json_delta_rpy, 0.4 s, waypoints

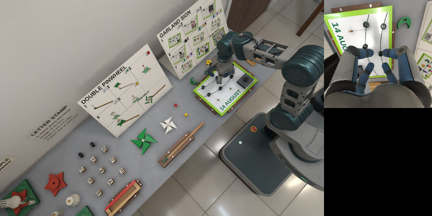R 84 -516 93, -1 0 -100, -77 -64 0, 40, tips 0 -29 157, 29 0 157, 0 30 158, -29 0 157. Base. Camera 561 -276 1040, -14 -31 -94, -74 67 -11

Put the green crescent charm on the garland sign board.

{"arm": {"position": {"x": 35.9, "y": -37.1, "z": -2.5}, "rotation": {"roll": 0.0, "pitch": -0.3, "yaw": 50.8}, "thumb": {"thumb_x": 0.0, "thumb_y": 0.7, "thumb_z": -0.6}, "index": {"index_x": -0.7, "index_y": 0.0, "index_z": -0.6}, "middle": {"middle_x": 0.0, "middle_y": -0.5, "middle_z": -0.8}, "ring": {"ring_x": 0.1, "ring_y": 0.0, "ring_z": 0.0}}, "base": {"forward": -0.1, "left": 0.0, "turn_left": 0.0}}
